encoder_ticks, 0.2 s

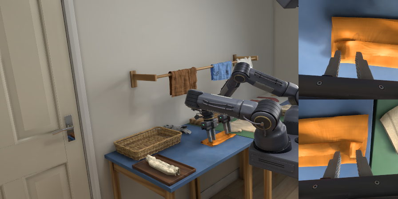R joints -41 75 -62 88 48 60 -26, 489 -148 35, -16 0 -99, 0 -100 0, 28. L joints 11 75 50 81 -68 76 59, 489 27 34, -16 0 -99, 0 -100 0, 28. Torso joints 523. Base. Camera -456 1273 631, 76 -62 -20, -64 -76 -9
1582,2907,1341,3051,2596,2736,1752,28,2171,2906,2612,2969,1273,2916,2723,28,523,0,0,2048

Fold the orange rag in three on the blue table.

1543,2861,1360,3160,2658,2584,1684,28,2172,2860,2588,3073,1193,2828,2818,28,523,0,0,2048
